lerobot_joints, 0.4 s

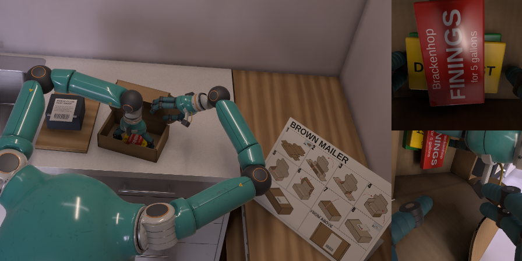R joints 102 67 -50 92 131 -67 -67, 534 -53 1057, -4 82 -58, -40 51 76, 51, tips 0 -35 146, 12 34 147, -12 33 147. L joints 128 47 -82 105 -83 85 -2, 473 15 929, 14 1 -99, 3 -100 -1, 107, tips 0 62 146, 12 -61 146, -12 -63 145. Torso joints 382. Base. Camera -697 -504 2246, 70 18 -69, 34 -94 9
{"right_j1.pos": 101.8, "right_j2.pos": 67.3, "right_j3.pos": -50.2, "right_j4.pos": 92.4, "right_j5.pos": 130.7, "right_j6.pos": -67.4, "right_j7.pos": -67.4, "right_grip.pos": 41, "right_thumb_x.pos": 0.0, "right_thumb_y.pos": -34.8, "right_thumb_z.pos": 145.6, "right_index_x.pos": 11.5, "right_index_y.pos": 33.9, "right_index_z.pos": 146.6, "right_middle_x.pos": -11.5, "right_middle_y.pos": 32.9, "right_middle_z.pos": 146.8, "left_j1.pos": 127.8, "left_j2.pos": 46.6, "left_j3.pos": -81.8, "left_j4.pos": 105.4, "left_j5.pos": -82.9, "left_j6.pos": 85.3, "left_j7.pos": -1.8, "left_grip.pos": 85, "left_thumb_x.pos": 0.0, "left_thumb_y.pos": 62.1, "left_thumb_z.pos": 145.6, "left_index_x.pos": 11.5, "left_index_y.pos": -60.7, "left_index_z.pos": 146.5, "left_middle_x.pos": -11.5, "left_middle_y.pos": -62.9, "left_middle_z.pos": 145.2, "t1.pos": 381.7, "forward.pos": 0.0, "left.pos": 0.0, "turn_left.pos": 0.0}

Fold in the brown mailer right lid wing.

{"right_j1.pos": 102.5, "right_j2.pos": 79.8, "right_j3.pos": -52.5, "right_j4.pos": 97.9, "right_j5.pos": 139.9, "right_j6.pos": -68.5, "right_j7.pos": -47.2, "right_grip.pos": 41, "right_thumb_x.pos": 0.0, "right_thumb_y.pos": -35.6, "right_thumb_z.pos": 145.7, "right_index_x.pos": 11.5, "right_index_y.pos": 34.8, "right_index_z.pos": 146.6, "right_middle_x.pos": -11.5, "right_middle_y.pos": 34.1, "right_middle_z.pos": 146.3, "left_j1.pos": 127.4, "left_j2.pos": 46.3, "left_j3.pos": -82.4, "left_j4.pos": 105.5, "left_j5.pos": -83.5, "left_j6.pos": 85.2, "left_j7.pos": -1.8, "left_grip.pos": 83, "left_thumb_x.pos": 0.0, "left_thumb_y.pos": 61.4, "left_thumb_z.pos": 146.2, "left_index_x.pos": 11.5, "left_index_y.pos": -60.1, "left_index_z.pos": 146.8, "left_middle_x.pos": -11.5, "left_middle_y.pos": -60.0, "left_middle_z.pos": 146.5, "t1.pos": 379.0, "forward.pos": 0.1, "left.pos": 0.1, "turn_left.pos": 0.0}
